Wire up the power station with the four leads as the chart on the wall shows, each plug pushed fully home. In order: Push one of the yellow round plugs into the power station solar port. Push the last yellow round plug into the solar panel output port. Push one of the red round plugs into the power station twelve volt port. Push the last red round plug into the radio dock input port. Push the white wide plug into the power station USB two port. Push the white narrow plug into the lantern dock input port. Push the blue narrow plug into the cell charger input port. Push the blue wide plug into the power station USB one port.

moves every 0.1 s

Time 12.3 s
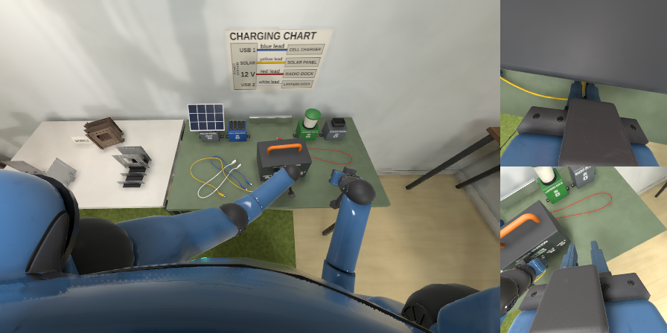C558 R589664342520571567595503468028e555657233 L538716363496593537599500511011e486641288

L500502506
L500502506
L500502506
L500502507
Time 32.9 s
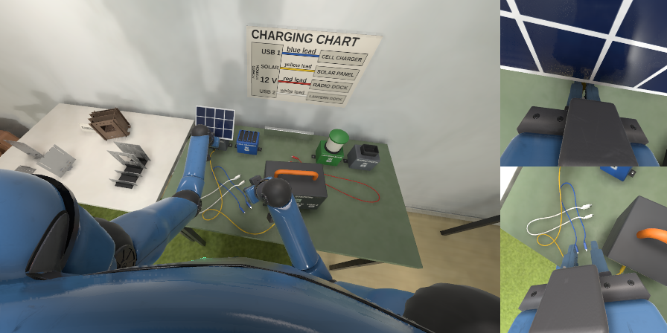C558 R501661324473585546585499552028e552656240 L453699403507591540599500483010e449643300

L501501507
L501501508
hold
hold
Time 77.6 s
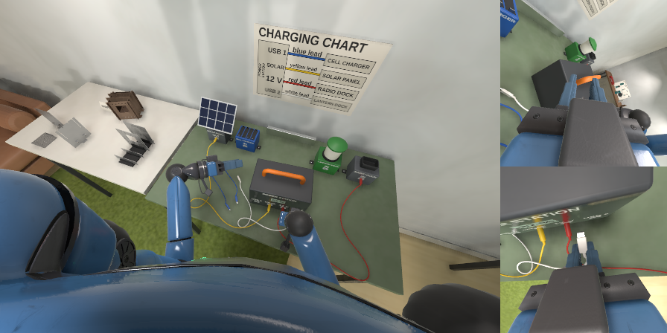C558 R542693304508594533597500476015e564653210 L491653348592520534537426444028e449657250

R518521501
R513516504
R509512506
R505508506
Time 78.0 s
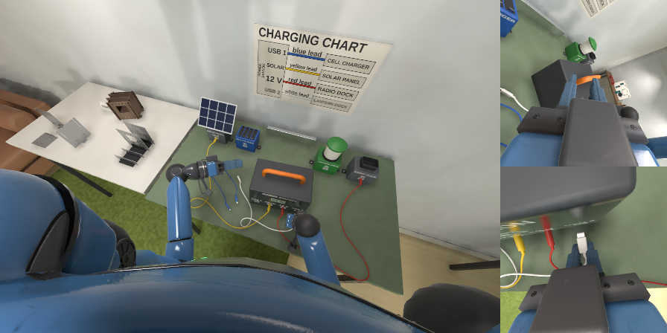C558 R548701305508594533597500476015e561653208 L491653348592520534537426444028e449657250

R502504504
hold
hold
hold
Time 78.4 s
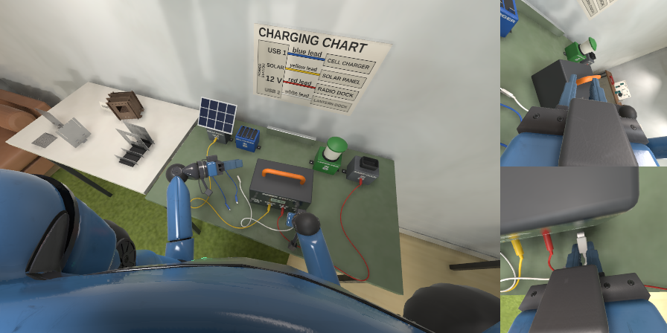C558 R548701306508594533597500476015e561653208 L491653348592520534537426444028e449657250

hold
R501502502
R502502504
R502501504
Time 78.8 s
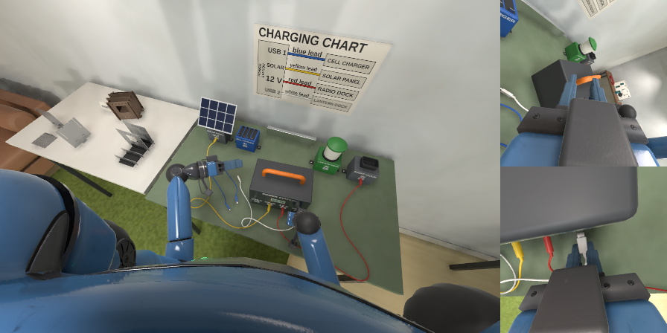C558 R549701307508594533597500476015e560653209 L491653348592520534537426444028e449657250

R502501503
R501502503
R501501504
R501501505
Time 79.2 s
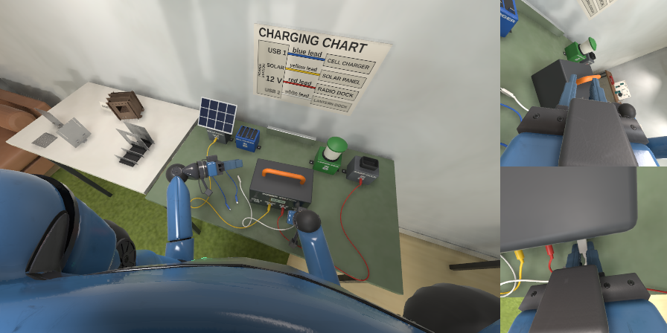C558 R549702308508594533597500476015e560654211 L491653348592520534537426443028e449657251

R501501505
R502501505
R502501506
hold
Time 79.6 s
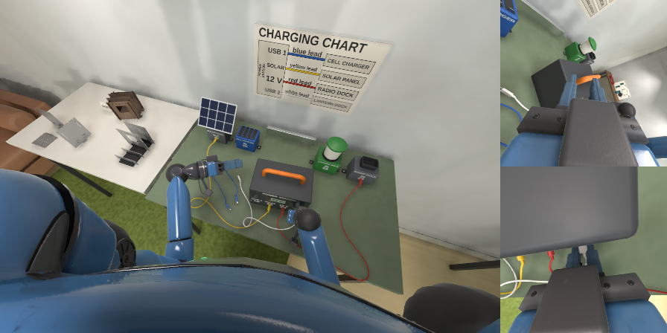C558 R550702309508594533597500476015e560654212 L491653348592520534537426443028e450657251

R502501506
hold
R502501507
hold
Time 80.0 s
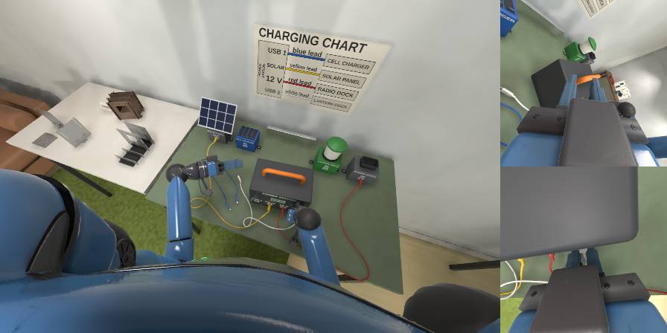C558 R550702310508594532597500476015e560654212 L491653348592520534537426443028e450657251

R502501507
hold
hold
hold
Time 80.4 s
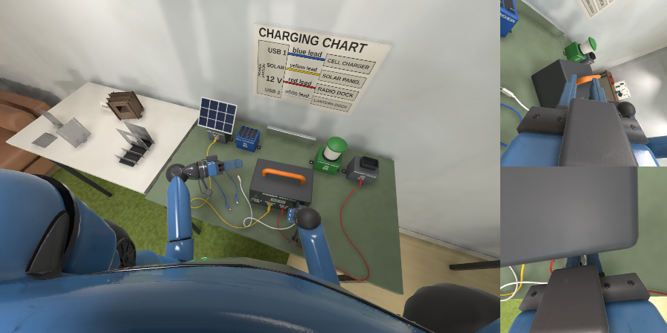C558 R550702310508594533597500476015e559654212 L491653348592520534537426443028e449657251

hold
hold
R502501505
R502501506
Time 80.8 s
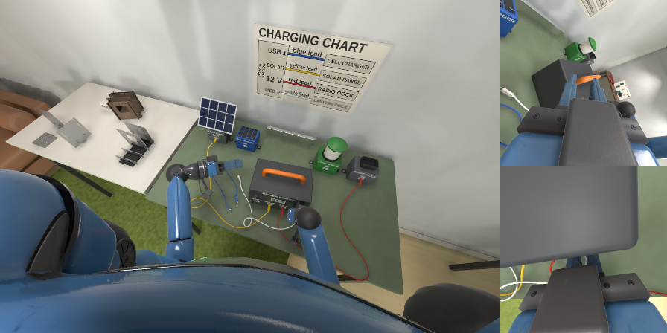C558 R550702310508594533597500477015e559654213 L491653348592520534537426443028e450657251

R502501506
R502501507
hold
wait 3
R501502501501500500500
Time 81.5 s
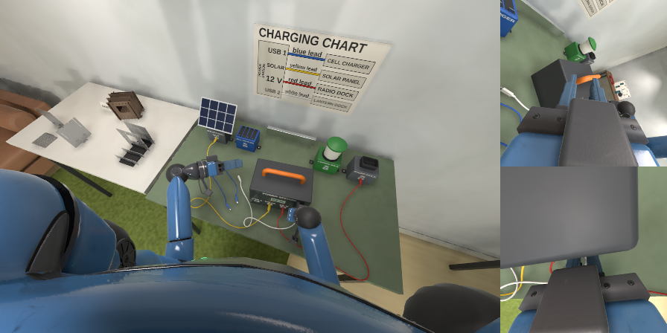C558 R550702310508594532597500477015e559654213 L491653348592520534537426443028e450657251

R501502501501501500514
R501501501501501499513
hold
hold
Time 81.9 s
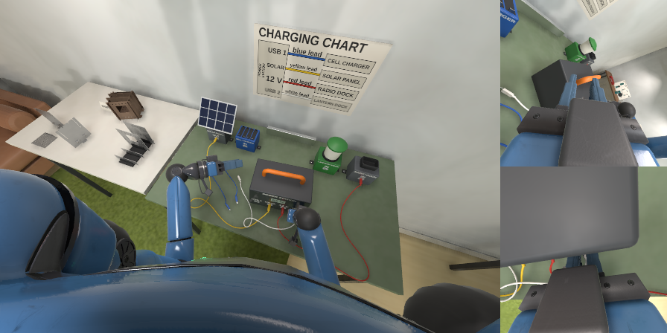C558 R550702309508594533597500476015e560654212 L491653348592520534537426444028e449657250

hold
R500502500
hold
hold
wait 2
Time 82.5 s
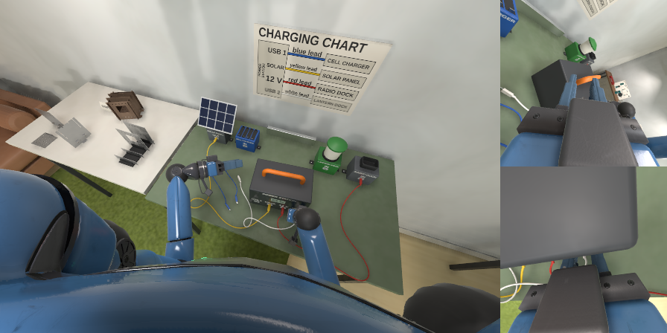C558 R550702310509594533597500476028e559654212 L491653348592520534537426444028e449657250

R499496497
R499490494
R498485491
R497481488500500501500 L500502500499500501500
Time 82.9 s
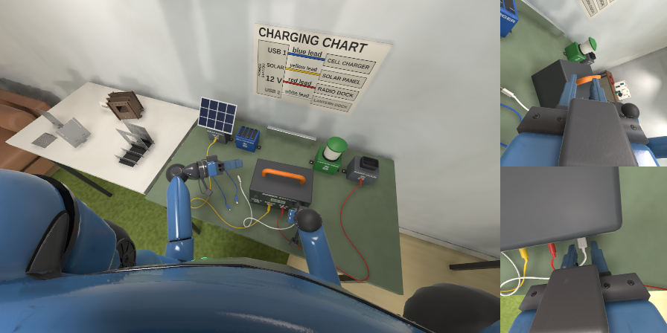C558 R549697307509594533597500476028e560653210 L491653348592520534537426444028e449657250

R498480488499499503500 L499509504495497505500
R501479490498498506500 L498517509491494511500
R507470492498497508500 L498526514486492516500
R513461494498497510500 L497533518481489520500
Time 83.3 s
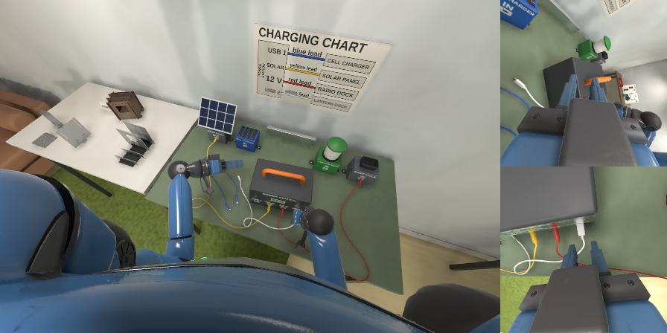C558 R550686303500595532597507478028e558653207 L490660352585538537551426457028e449657253

R518456499499497510500 L495536519479487523500
R523456506501498508500 L494536519479487525500
R528464518504500504500 L494536517479486525500
R532473528508503500500 L494536516478485525500
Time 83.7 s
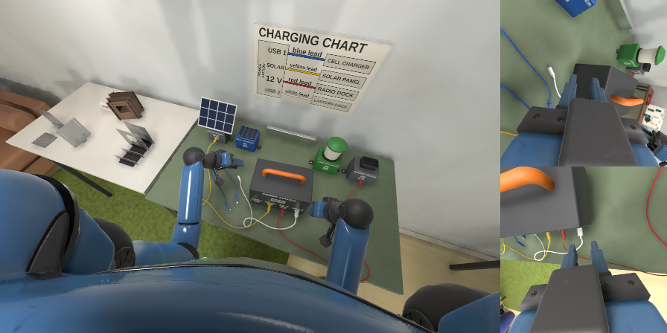C558 R560667305488593534596519481028e552655219 L488675360557575533581442492028e450656264

R532483532513506494500 L494535514479485525500
R531492532516509490500 L494533512480486525500
R528499528517510488500 L494529508481486524500
R524502524517510487500 L494525505483487521500
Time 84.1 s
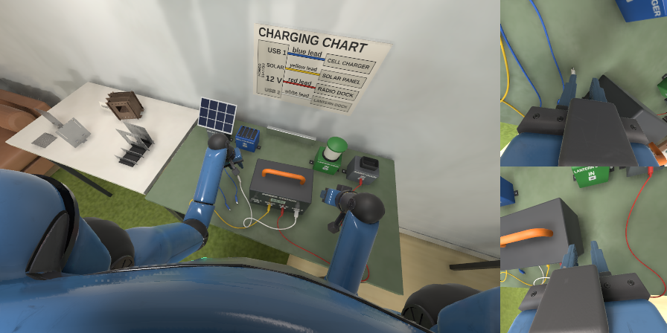C558 R573662319504584554596512474028e552656221 L485690365519597514594478525028e456652281

R518503519514508489500 L495520502487490517500
R512503514510505492500 L497515500491494512500
R506502507506503496500 L498508500495497506500
R502502502 L500503500499499502500
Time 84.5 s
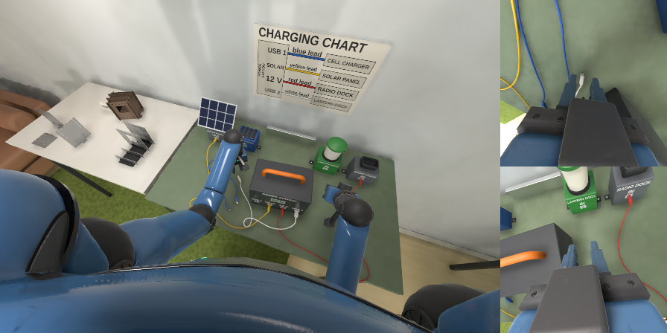C558 R579663325518574565594506467028e551655216 L484696365500600500593500537028e461648289

R500501500 L500501500
hold
hold
hold
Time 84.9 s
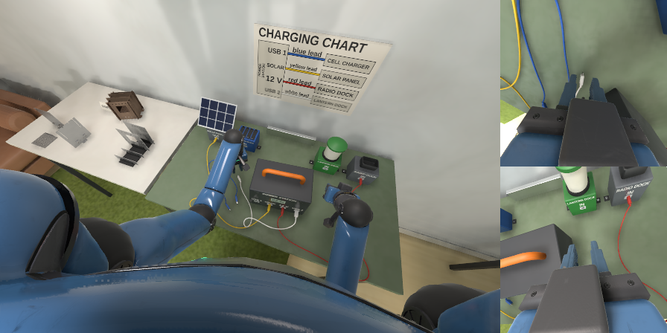C558 R579663325518574565594506467028e551655216 L484696366500600500593500537028e461648290

L499515499500498500500
L499528497500496500500
L499528497
L500520499
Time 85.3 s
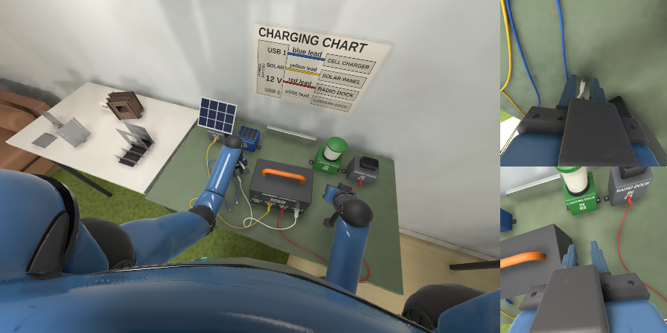C558 R579663325518574565594506467028e551655216 L484704364500600500592500540028e460648288

L500514500
L500509500
L500505501
hold
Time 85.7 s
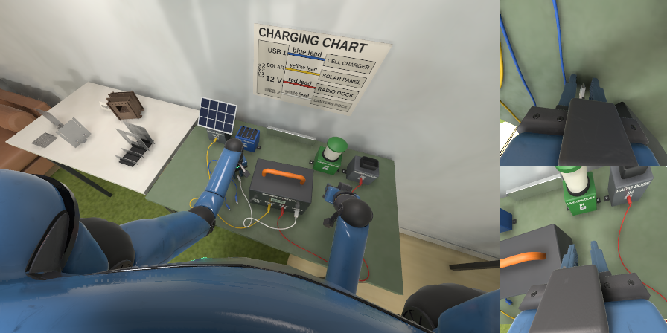C558 R579663325518574565594506467028e551655216 L484708364500600500592500540028e460648288

L500501500
L500501500500500500472
hold
hold
hold
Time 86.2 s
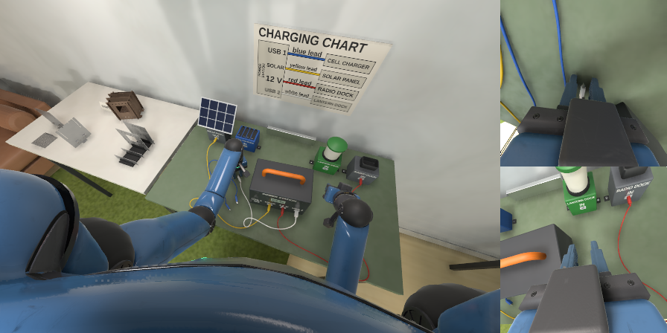C558 R579663325518574565594506467028e551655216 L484708365500600500592500540019e460648288

hold
hold
hold
hold
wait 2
